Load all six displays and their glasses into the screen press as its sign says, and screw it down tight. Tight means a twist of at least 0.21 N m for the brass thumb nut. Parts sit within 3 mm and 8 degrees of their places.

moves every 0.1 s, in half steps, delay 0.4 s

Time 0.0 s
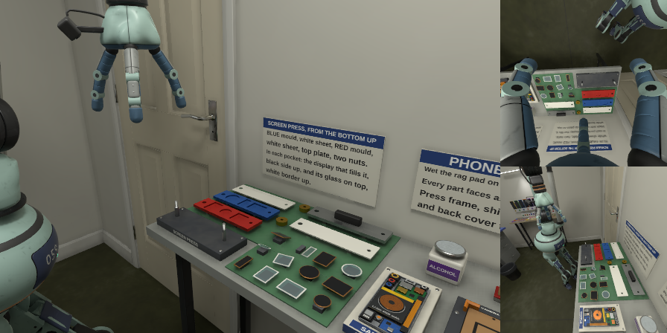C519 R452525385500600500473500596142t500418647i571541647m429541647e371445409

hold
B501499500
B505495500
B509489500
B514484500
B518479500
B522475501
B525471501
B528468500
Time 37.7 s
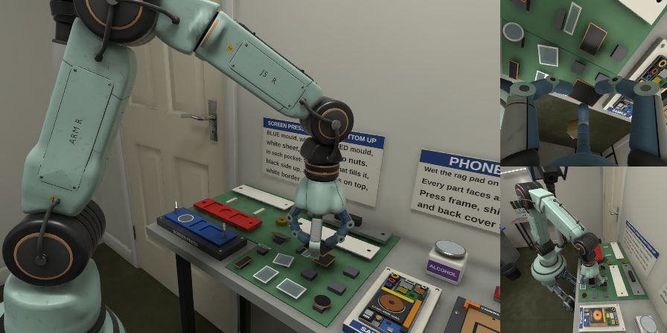C519 R528593385501600500570499429037t500474632i523513632m477513632e455489373

R387502577502496502500
R389504577502496502500
R392514572501496504500m504500498
R405528566501496504500
R438540543
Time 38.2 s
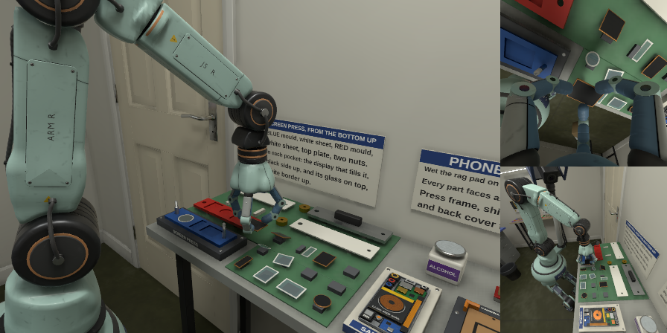C519 R497593406501600499573499432037t500474632i523513632m477513632e435483368

R473544519
R491528508502500502500
R498510502
hold
hold
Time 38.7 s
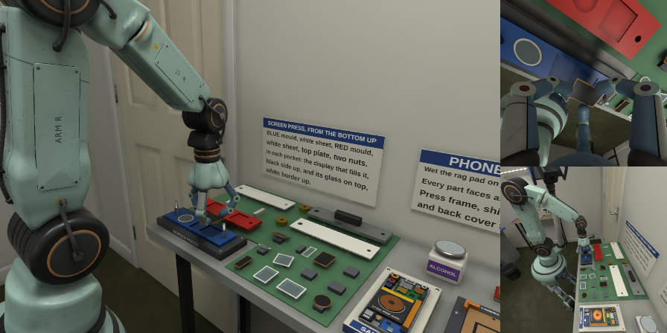C519 R474599421501600499575499434037t500474632i524513632m477513632e434483364

R500512502
R498524502
R498524500i496500499
R498518500i497500499m503499499
R500510500t500501500i499500500m501500500
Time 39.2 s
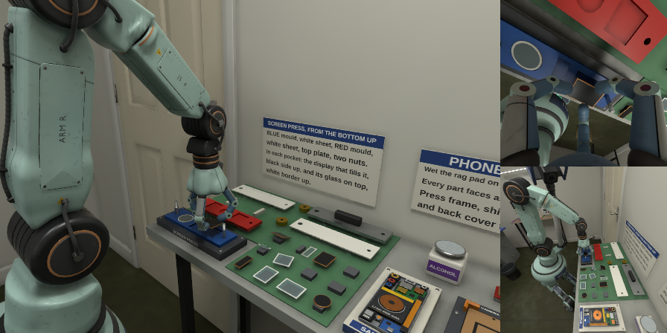C519 R474602422500600500575500434037t500474632i524513632m477513632e436483366

Rt500499500i501500500m499501500
Rt500496500i503501500m497502500
Rt500495500i503502500
Ri503502500
Ri501501500
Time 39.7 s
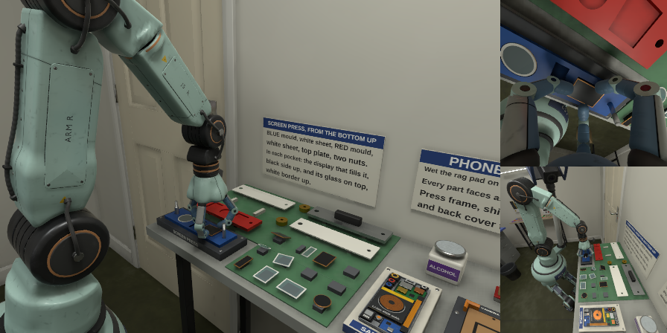C519 R473607422500600500575500434037t500475632i524513633m477513632e438484369

Rt500499501m499501500
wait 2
R504482497
R511462490
R531450467
R553448443
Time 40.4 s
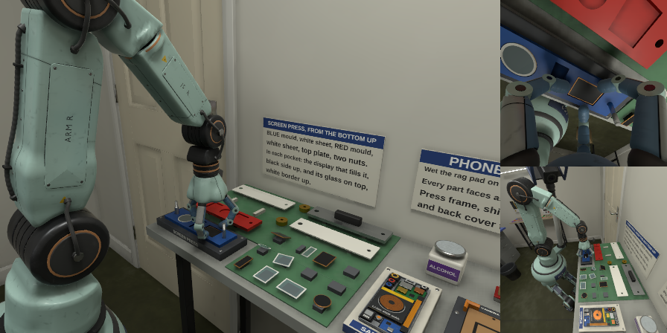C519 R473607422500600500575500434045t500470632i527515633m474515632e438484369

R569462426
R580478416
R585490411
R586498409
R586504409
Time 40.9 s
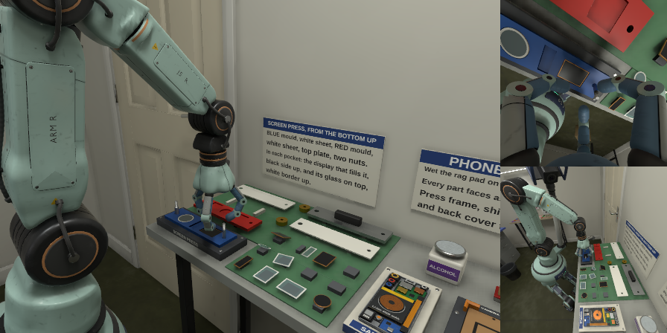C519 R480597415500600501575500434046t500469633i527515633m473516632e432483363

R585510411
R578522418
R569532426
R547538450
R522536476
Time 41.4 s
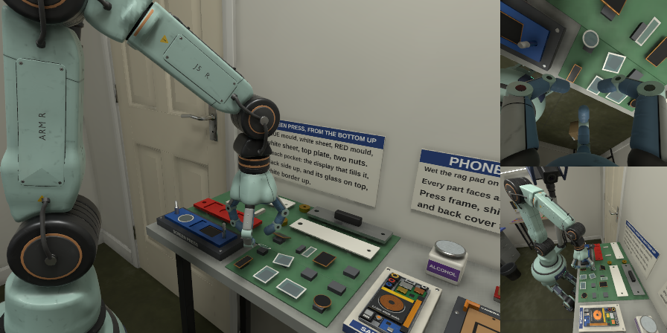C519 R503594391499600501575501434046t500470633i527515633m473516632e434483369

R509522492
R502510498
R500502500
hold
R500502500
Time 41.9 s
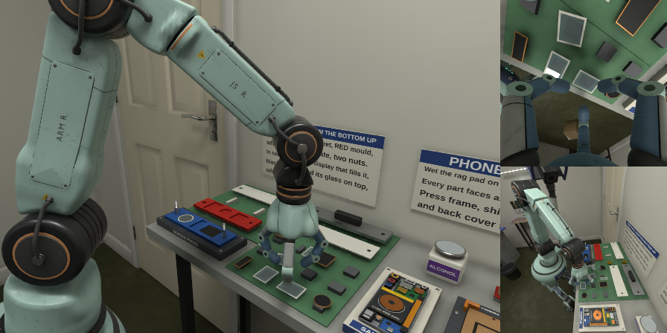C519 R517602376499600501575501434046t500470633i527515633m473516632e448487371

R500520498
R500538498
R502540500
R500532500
R498518500
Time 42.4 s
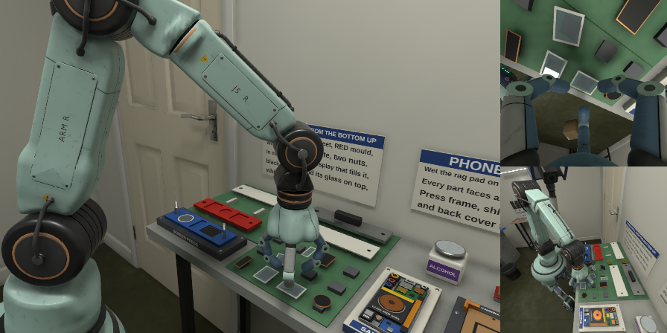C519 R518603376500600500575500434046t500470633i527515633m473516632e449487371

hold
hold
Rt500506500i495498500m504497500
hold
Rt500506500i496498500m504497500
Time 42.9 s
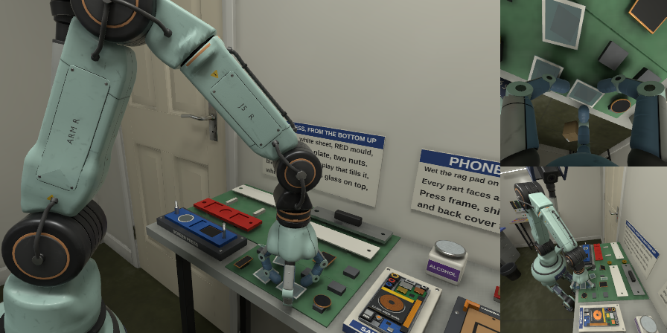C519 R518611375500600500575500434046t500470633i527515633m473516632e454489371

Rt500499500i499499500m501500500
Rt500501498i497498498m503499498
Ri496498498m504498498
Rt500503499i496498498
hold
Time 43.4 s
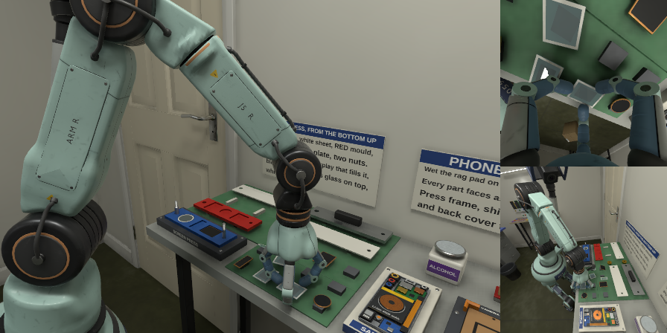C519 R518611376500600500575500434038t500475633i523514633m476513633e454489371

hold
R500480500
R495454505
R478426524
R457412546
R436428567
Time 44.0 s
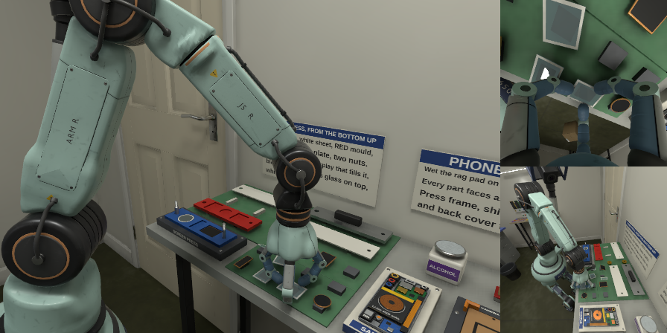C519 R518611375500600500575500434035t500475632i522512632m477513632e454489371

R420450584
R412474593
R409492598
R409504598
R411514598
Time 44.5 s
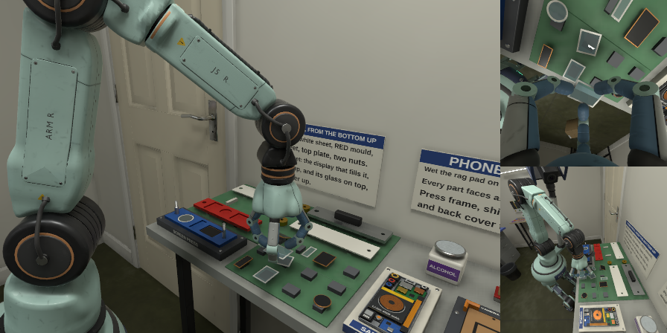C519 R509593385501600500575500434035t500476632i522512632m477513632e437484370

R415530591
R426544579
R451550550
R478546524
R493528507
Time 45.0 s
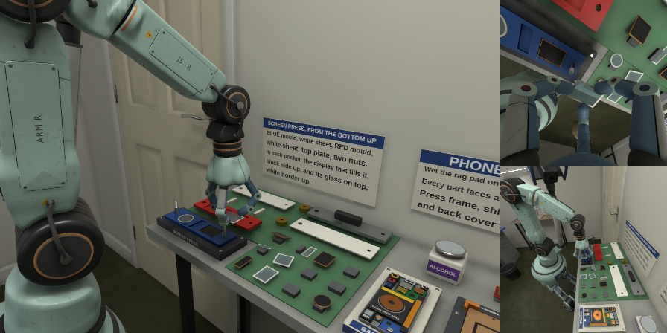C519 R485591410501600499575499434035t500475632i522512632m477512632e429482362

R498510502
hold
hold
R498512500
R498524500
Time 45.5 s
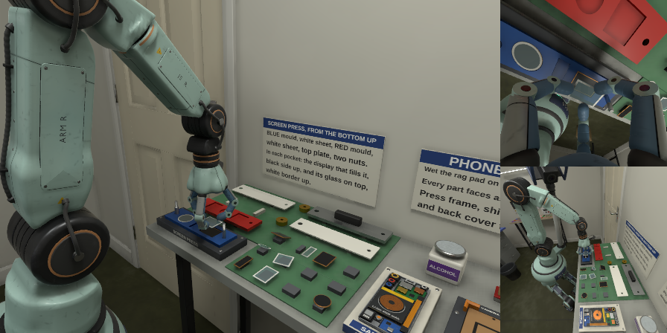C519 R474601422500600499575499434035t500475632i522512632m477512632e436483366

R498524502
R498518500t500501499i498499500
R500510500i499500500m501500500
Rt500499500i501501500m499501500
Rt500497500i503502500m497502500
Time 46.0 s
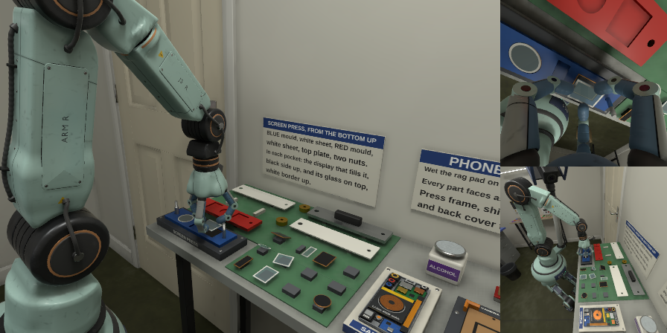C519 R473604422500600500575500434035t500475632i522512632m477512632e437484368

hold
Rt500497500m499501500
Rm499500500
Rt500498500
Rm500500501
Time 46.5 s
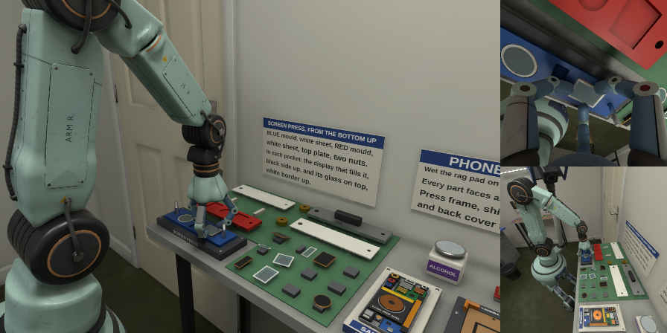C519 R473607422500600500575500434037t500475632i523513632m477513632e439484369

Rm500501501
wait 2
R500480498500502500500
R505460491500506500500t500505501i496498501m504497500
R521448468500516500500
R541450441500530500500t500505500i496498500m505497500
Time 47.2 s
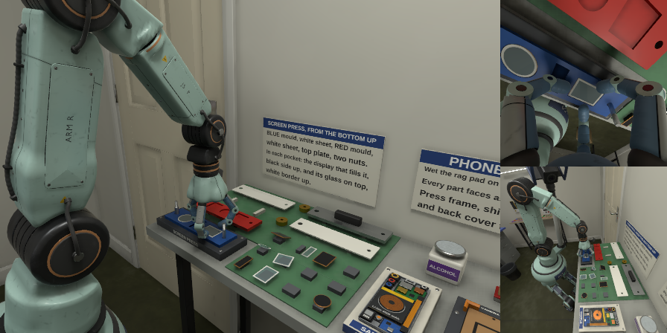C519 R473607422500600500575500434043t500471632i525514632m475515633e439484369

R556468418500542500500t500499499i499499499m501500499
R564492407498550500500t500501499i496498498m504498498
R564512408498548500500t500502500i498499500m501499500
R556524420498542498500t500501500i498499500m502499500
R534532450498526498500t500502501i500500501m500500501
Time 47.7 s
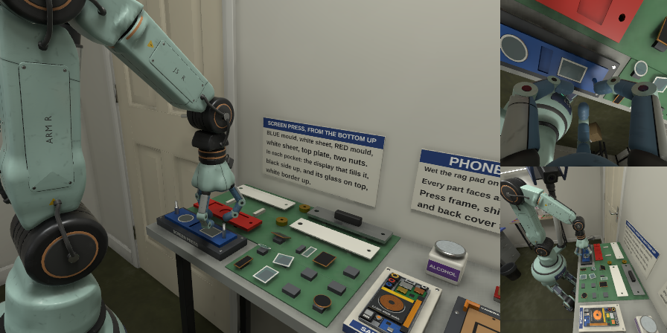C519 R478597415500600501566500425034t500475633i522512633m478512633e431483362

R515536477498512498500t500501499i498499499m502499499
R505526493t500499500i500500501m500500501
Rt500501500
Rt500500501
hold
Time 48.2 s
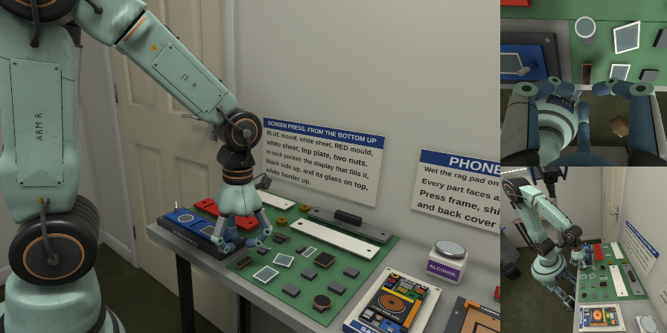C519 R492599394500600501534501406029t500477632i519511632m481511632e430483366

R500504500
R500520498
R500536498
R500540498
R500532498
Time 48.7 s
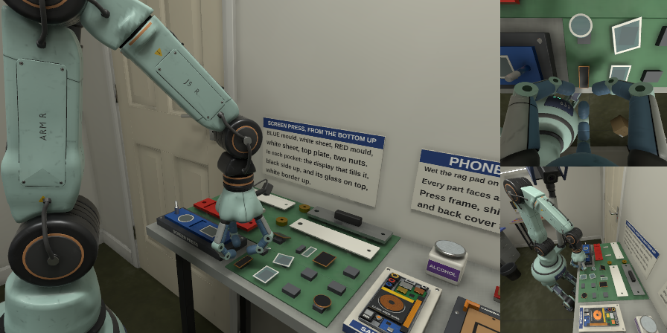C519 R493603393500600500532500405029t500477633i519511633m481511633e432483367

R500518498
R500506500
hold
Rt500505500i495497500m505497500
hold
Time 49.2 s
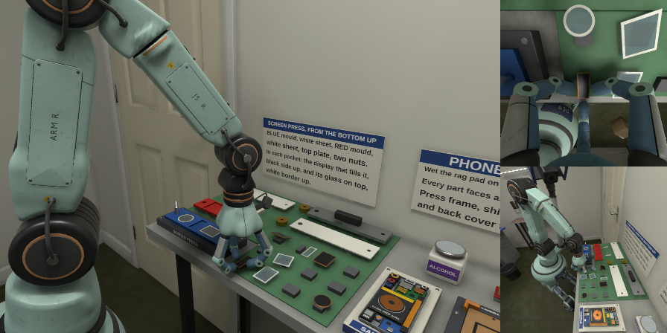C519 R493611393500600500532500405029t500477633i519511633m481511633e438484370

Rt500505500i495497500m505497500
Rt500504499i495497499m505497499
Rt500499499i499500499m503498499
Rt500501498i497498497m503498497
Rt500502498i496497496m503498497
hold
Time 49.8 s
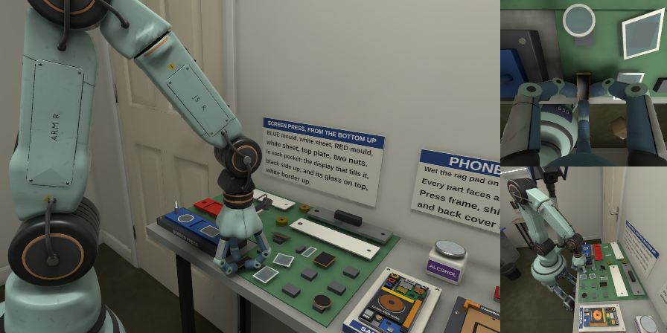C519 R493611393500600500532500405020t500482633i515509633m485509633e439484370

Ri497497498
Ri497497499m502499499
hold
R500498500
R498484502
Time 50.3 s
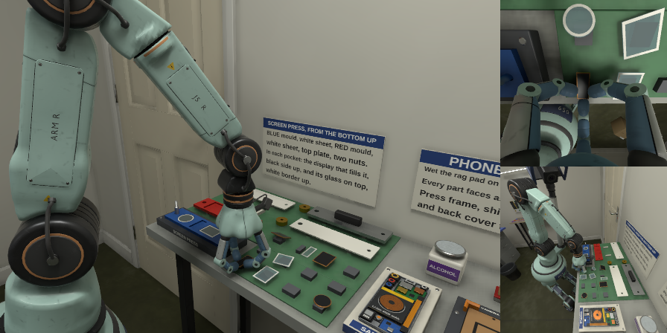C519 R493611393500600500532500405016t500482632i513508631m487507631e439484370

R495464507
R481442521
R464430540
R445444562500500502500
R434466580
R425486589
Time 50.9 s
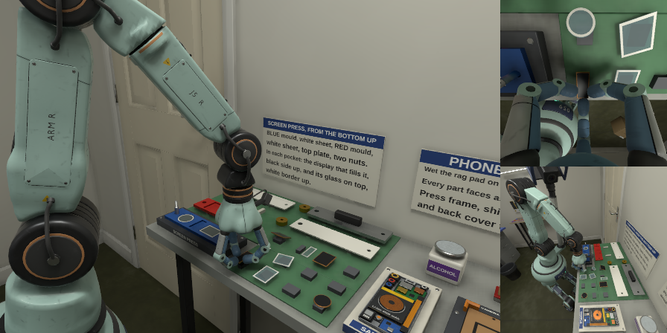C519 R493607394501600500532500405015t500482632i513508632m488507631e435483369

R423500589
R426514583i499497499m501499500
R435524575
R457530549
R478530524
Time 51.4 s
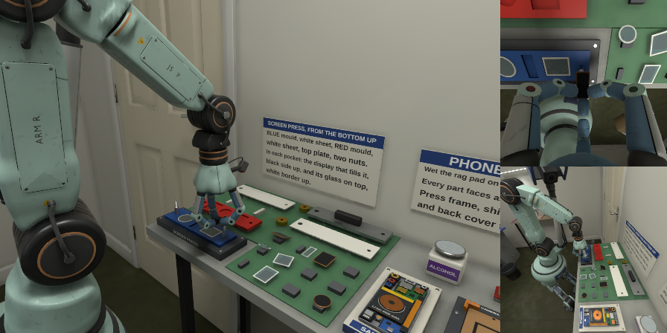C519 R480595409501600499532499405015t500482632i513508632m488507631e428482359

R491520510
hold
hold
hold
R497512496500502500500
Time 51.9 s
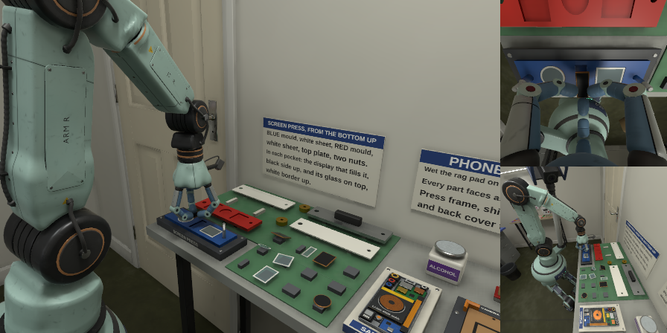C519 R464600426501600499532499405015t500482632i513507632m488506632e436483365

R495524493
R495524495500502500500
R497518496m500499500
R500510498t500501500i500499500m500499500
Rt500499500i501501500m499501500
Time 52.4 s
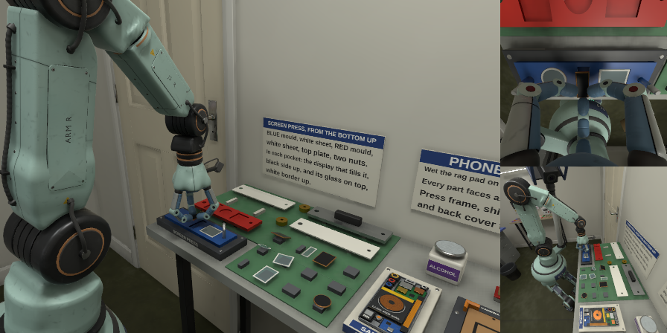C519 R463602427500600500531500405015t500482632i513507632m488506632e437484366

Rt500497500i502501500m498502500
hold
hold
Rt500501500i502501500m498502500
Rm498502500
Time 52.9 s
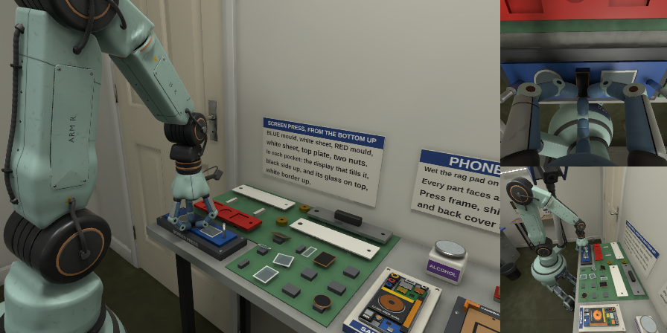C519 R463606426500600500531500405016t500482632i513507633m488506632e438484368

hold
hold
R505486505504500497500m499500501
R508476511507498495500t500494501i505504500m494503501
R510488513509498492500t500487501i511507500m488507500
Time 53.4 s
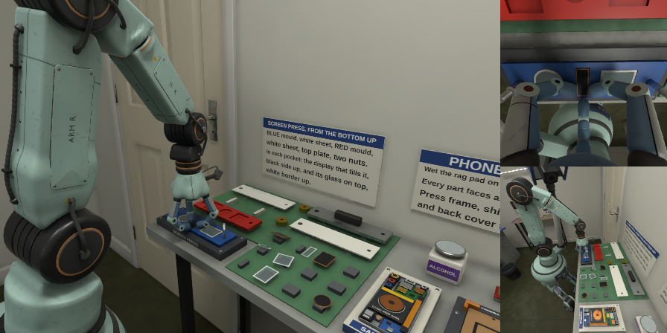C519 R463606426500600500531500405021t500480632i516509632m485509632e438484368

R510506515509498492500
R508514513505498495500t500493500m493504500
R505512507
R505508505
R505502505
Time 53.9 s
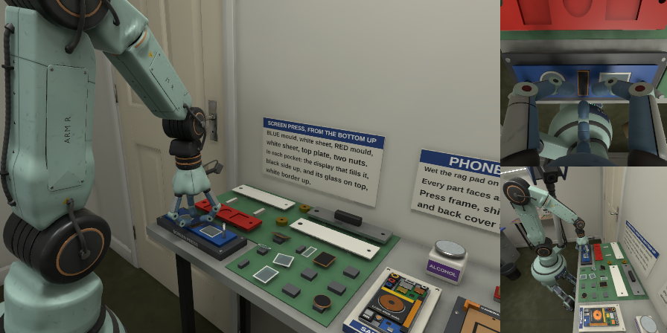C519 R464603427503600503531502405028t500478633i519511632m481511633e437483365

R503500504
hold
hold
R504478499
R511458494t500499502i506503507m494503507
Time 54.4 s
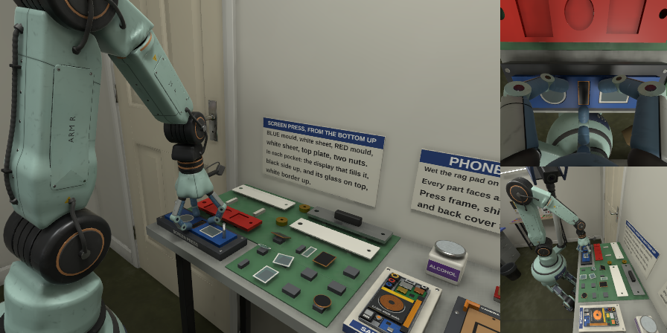C519 R466606430506600506532504405048t500468633i527516633m473516632e438484368

R539448475498502500500t500492510i511506512m489507512
R570452458494502501500t500475513i525514512m475514512
R597468446492502501500t500468510i527515507m473516507
R609490438490502500500t500464504i528516503m472516503
R611500435490504500500t500477501
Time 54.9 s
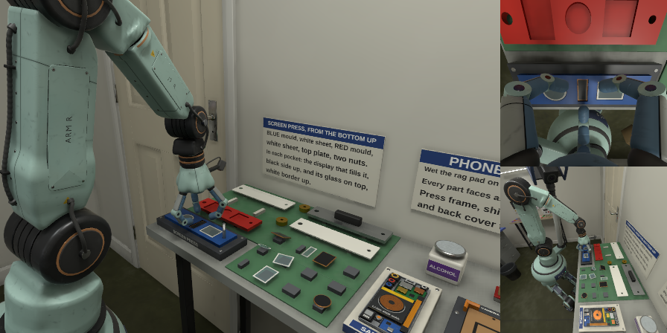C519 R467601430506600507532504405050t500468633i529517634m471516634e436483365

R611500435490504500500t500486500i512507499m488507499
R613502433490502500500t500493499
R613502433490502500500t500495500i503502500m497502500
R613502435490504500500
R613502435489504498500t500499500
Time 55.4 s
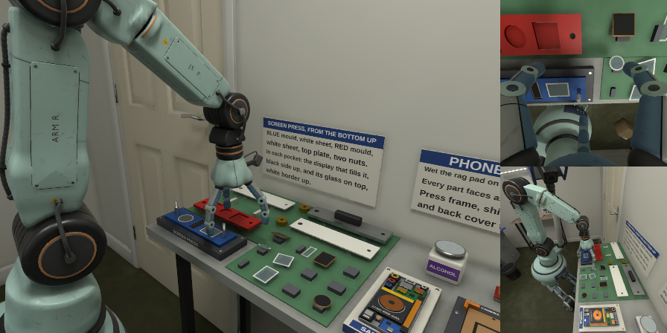C519 R492595415504600500530499405135t500425647i565537647m434538647e435483367

R609508436491502497500t500501500
R600516441492502499500
R567526461
R533534480496500499500
R511522494
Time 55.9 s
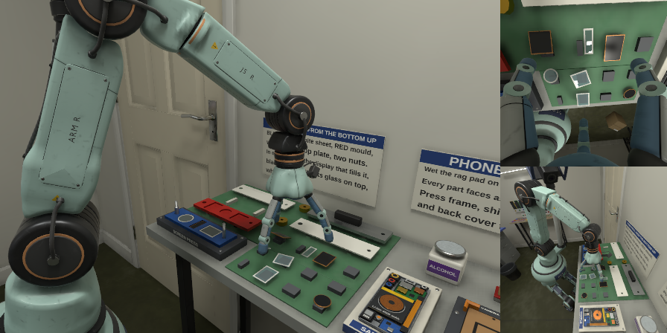C519 R522595398503600492527492404142t500417647i571541647m429541647e451488375

hold
hold
hold
R500516500
R500528502
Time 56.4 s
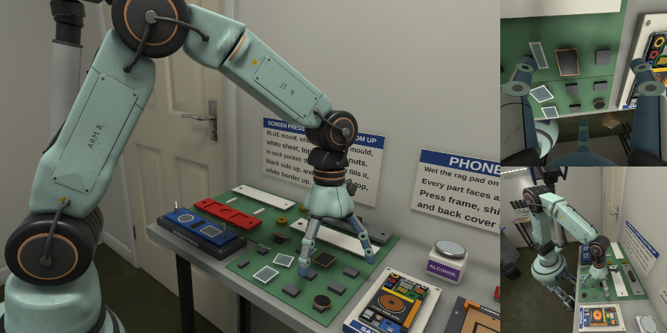C519 R538600388503599488526488404142t500418647i571541647m429541647e464493376

R500526502
R500520500
R500516500
R500514500
R500508500
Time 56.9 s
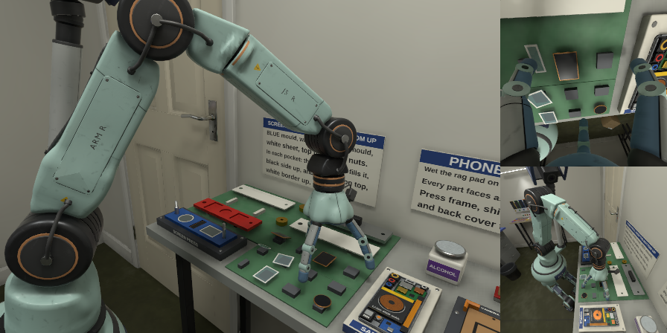C519 R538604389503599488526488404142t500418647i571541647m429541647e465494377

hold
hold
R500504500
R502504502
R507502507
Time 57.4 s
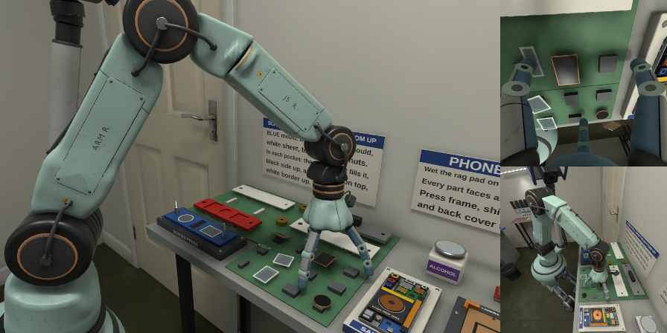C519 R538607389503599489526489404142t500418647i571541647m429541647e467495377

R512502514t500501500
R515502516
R514502514
R518502509t500502501
R517498505
R511488502
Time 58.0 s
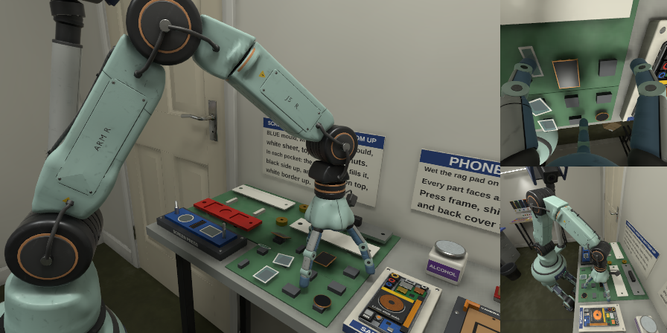C519 R539607390503599489526489404142t500417646i571541647m429541647e468496378

R503476506
R496468513502500500500
R490474524504498501500t500509500i492495500m509495500
R484492537507496503500t500511500i489494500m511494500
R481508546509494503500t500510499m509495499
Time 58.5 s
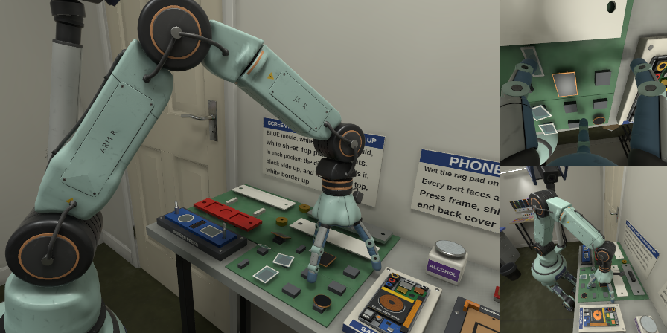C519 R543606392503599489526488404142t500419647i571541647m429541647e470498379

R480516550511494502500t500507499i491495499m509495499
R479514548511496502500t500506500i491495500m509494500
R482512541509496503500t500505500i490494500m510494500
R487510531507496503500t500506500i490494500m511494500
Rt500507500i490494500m510494500
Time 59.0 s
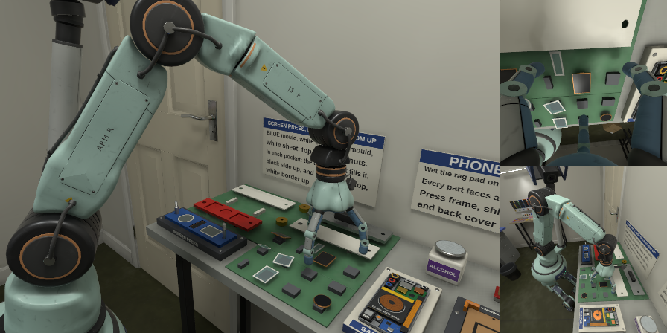C519 R540602400502600493529493405125t500430647i561535647m439535647e467496380

Rt500508500i490494500m510494500
Rt500508500i490494498m510494497
R500500500t500508500i490494494m510494493
Rt500508500i490494490m510494490
Rt500508500i489494488m511494489
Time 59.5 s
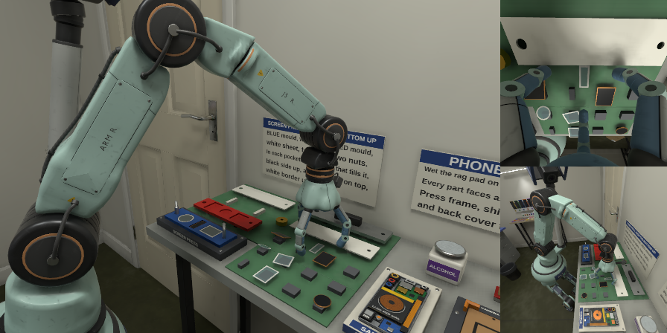C519 R536605410500600499533499405100t500438647i548528647m452528647e467497382

Rt500512494i490494491m510494492
Rt500512491i491495496m509495496
Rt500512488i497499499m502499499
Rt500512491i496498500m503498500
Rt500509495m502499500
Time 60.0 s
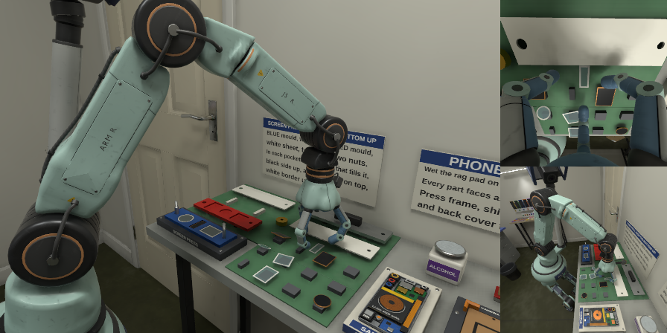C519 R536605410500600500533500405062t500452647i530517637m470517637e467496381

Rt500507498
Rt500502500i499499499
Rt500498501i493496496m507496496
Rt500501500i500499500m501500500
Rt500503499i501501501
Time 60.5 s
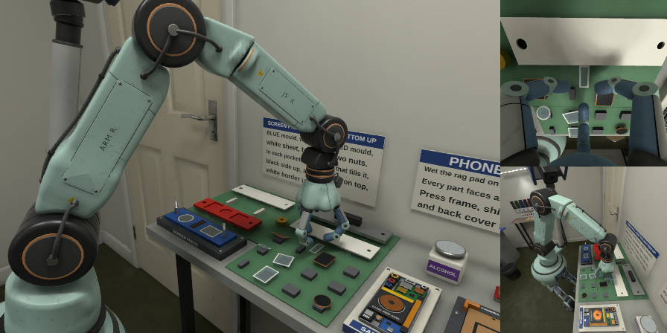C519 R536605410500600500533500405039t500470634i522513633m477513633e467496381

Rm497502502
hold
hold
R500520500500502500500
R500538498500504500500
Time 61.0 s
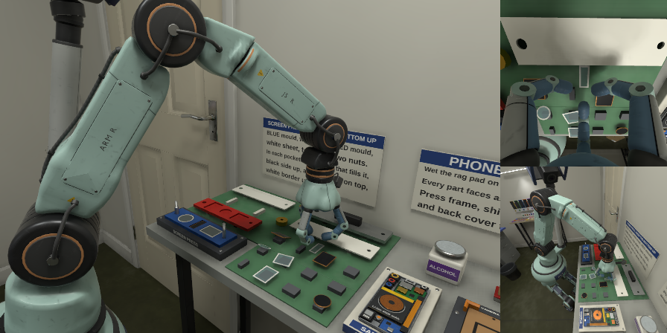C519 R536605410500600500533500405031t500474633i519511632m481511632e467496381

R502540500
R500532500
R500518500
hold
Rt500505500i496497500m504497500
